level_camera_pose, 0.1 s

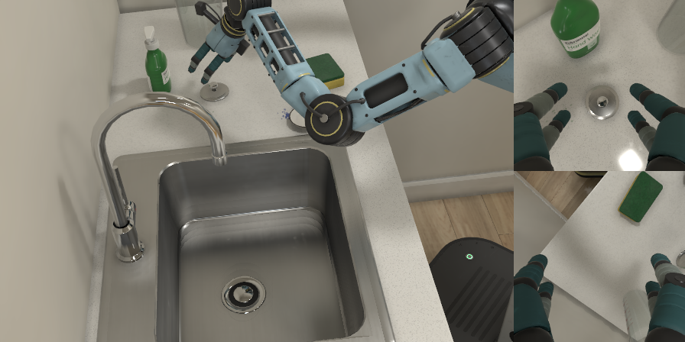R 70 795 1467, 0 100 0, -65 0 -76, 112, tips 19 -66 131, 19 66 131, -19 66 131, -19 -66 131. L -172 921 1289, -46 84 29, 54 0 84, 69, tips 19 42 131, 19 -44 131, -19 -44 131, -19 44 131. Camera 1913, -5 70 71, 100 8 0
R517699617500600500435500424112t500500500i500500500m500500500r500500500 L457730572454584529554500584069t500500500i500500500m500500500r500500500

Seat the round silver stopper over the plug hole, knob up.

L455734577455586526551500586055t500496500i500510500m500510500r500490500
